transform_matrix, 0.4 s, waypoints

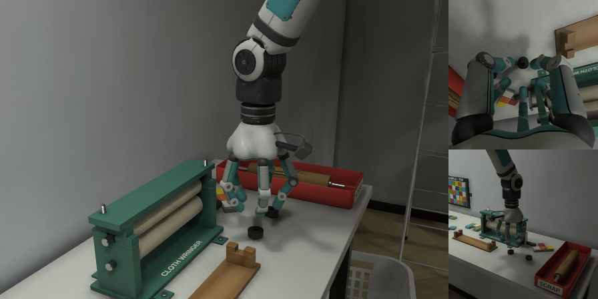R 583 -128 77, 0 1 -100, 96 28 0, 53, tips 0 -37 147, 31 -10 147, 19 26 147, -19 27 147, -31 -10 147. Camera 327 531 409, 41 -85 -32, -90 -44 0
matrix: -0.277 0.961 0.000 0.583 0.961 0.277 0.005 -0.128 0.005 0.001 -1.000 0.077; gripper: 0.053; thumb: 0.000 -0.037 0.147; index: 0.031 -0.010 0.147; middle: 0.019 0.026 0.147; ring: -0.019 0.027 0.147; little: -0.031 -0.010 0.147

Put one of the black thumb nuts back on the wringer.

matrix: -0.277 0.961 0.002 0.584 0.961 0.277 0.005 -0.128 0.004 0.003 -1.000 0.063; gripper: 0.042; thumb: 0.000 -0.032 0.145; index: 0.024 -0.008 0.144; middle: 0.014 0.021 0.144; ring: -0.015 0.021 0.144; little: -0.024 -0.008 0.144
